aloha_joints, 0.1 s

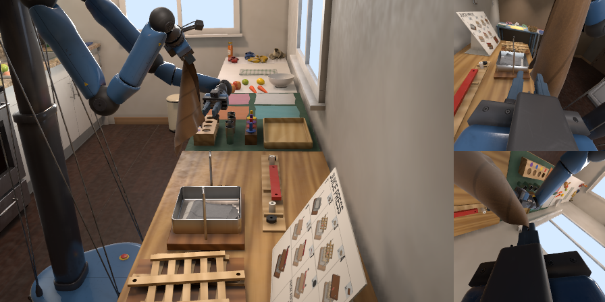R joints 1 18 128 53 -114 -169, 494 -61 453, 25 72 -64, -50 67 56, 2. L joints 0 31 43 79 -99 -108, 548 -1 239, -21 -97 -14, -98 21 0, 26. Torso joints 842. Base. Camera 662 -1465 709, -3 92 -40, 100 2 -3
[-0.002, 0.545, 0.745, 1.370, -1.734, -1.885, 0.28, 0.020, 0.320, 2.229, 0.919, -1.982, -2.947, 0.02, 0.842, 0.000, 0.000, 0.000]

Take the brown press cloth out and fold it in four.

[-0.036, 0.537, 0.757, 1.381, -1.703, -1.874, 0.25, 0.020, 0.320, 2.229, 0.920, -1.982, -2.948, 0.00, 0.842, 0.000, 0.000, 0.000]
